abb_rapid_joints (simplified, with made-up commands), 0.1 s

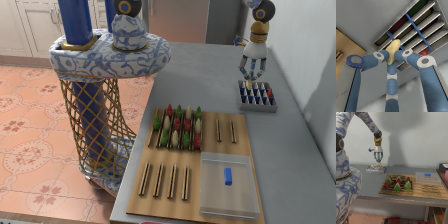R joints -4 44 -20 93 21 46 -44, 568 -85 129, 3 2 -100, 95 32 4, 9, tips 0 -14 146, 11 7 146, -10 6 146. Torso joints 579. Base. Camera 354 -1044 629, -10 80 -60, 99 13 2
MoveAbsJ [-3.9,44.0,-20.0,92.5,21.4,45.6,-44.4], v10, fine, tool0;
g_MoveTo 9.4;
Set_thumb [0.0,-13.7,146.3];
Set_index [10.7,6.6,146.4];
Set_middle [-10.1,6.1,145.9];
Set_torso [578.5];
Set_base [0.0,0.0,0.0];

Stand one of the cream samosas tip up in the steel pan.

MoveAbsJ [-5.2,50.1,-19.3,80.3,21.5,50.7,-40.0], v500, fine, tool0;
g_MoveTo 0.0;
Set_thumb [0.0,-10.3,144.9];
Set_index [7.6,4.3,144.8];
Set_middle [-7.6,4.4,145.1];
Set_base [-0.1,-0.1,0.0];
